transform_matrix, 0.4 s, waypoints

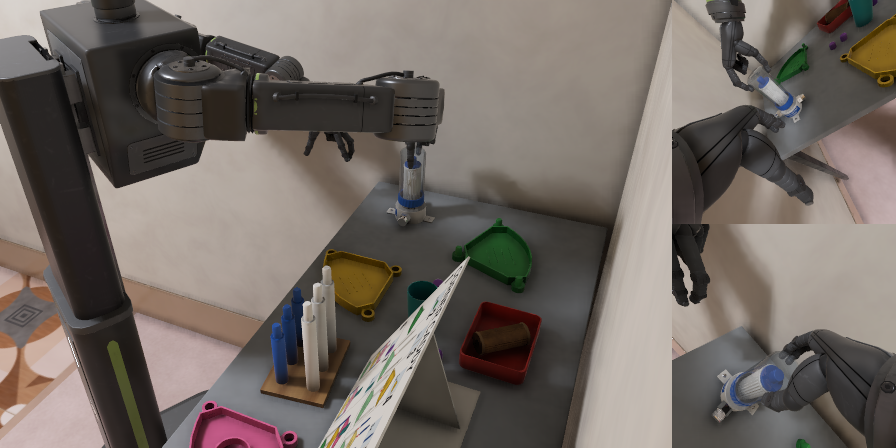R 599 -85 156, -1 -1 -100, 75 66 -1, 50, tips 14 8 104, 20 71 105, 6 71 105, -9 36 47, -18 35 43. L 481 80 132, 0 0 -100, -64 77 0, 81, tips 13 11 103, 20 -88 105, 5 -90 105, -9 -34 55, -19 -34 49. Base. Camera -228 -1019 810, 46 69 -55, 82 -57 -3
right matrix: -0.656 0.754 -0.005 0.599 0.754 0.656 -0.013 -0.085 -0.006 -0.012 -1.000 0.156; gripper: 0.050; thumb: 0.014 0.008 0.104; index: 0.020 0.071 0.105; middle: 0.006 0.071 0.105; ring: -0.009 0.036 0.047; little: -0.018 0.035 0.043
left matrix: -0.771 -0.636 0.003 0.481 -0.636 0.771 -0.002 0.080 -0.001 -0.003 -1.000 0.132; gripper: 0.081; thumb: 0.013 0.011 0.103; index: 0.020 -0.088 0.105; middle: 0.005 -0.090 0.105; ring: -0.009 -0.034 0.055; little: -0.019 -0.034 0.049
base: 0.000 0.000 0.000

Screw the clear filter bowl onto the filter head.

right matrix: 0.254 0.967 0.000 0.599 0.967 -0.254 0.005 -0.085 0.004 -0.001 -1.000 0.152; gripper: 0.035; thumb: 0.014 0.029 0.102; index: 0.019 0.062 0.105; middle: 0.006 0.059 0.103
left matrix: -0.771 -0.636 0.003 0.482 -0.636 0.771 0.000 0.079 -0.002 -0.002 -1.000 0.132; thumb: 0.013 0.011 0.104; index: 0.020 -0.089 0.105; middle: 0.005 -0.089 0.106; little: -0.018 -0.033 0.048
